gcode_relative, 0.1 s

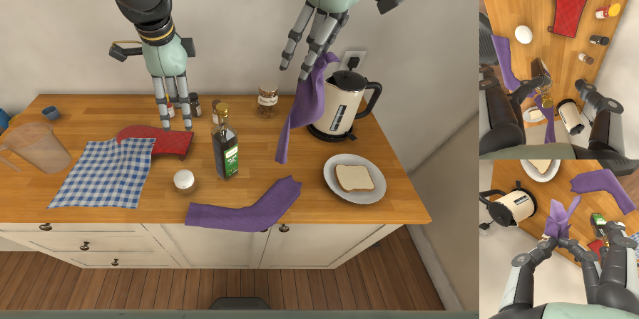R 567 -157 1339, 19 -6 -98, -66 73 -17, 0, tips 0 -12 146, 23 78 145, 0 4 147, -23 78 145. L 569 135 1245, 31 -1 -95, 95 3 30, 52, tips 0 35 145, 23 -100 131, 0 -34 147, -23 -100 132. Base. Head 0 52. Camera 131 1 1546, 61 0 -79, 0 -100 0

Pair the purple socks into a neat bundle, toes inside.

T1 G91 G1 X-8.1 Y0.9 Z-0.3 A0.6 B0.4 C-4.0 S0.0
T2 G91 G1 X-17.3 Y0.0 Z-12.0 A-1.0 B2.3 C1.8 S50.7
T2 M100 (middle) 0.0 1.3 -0.4
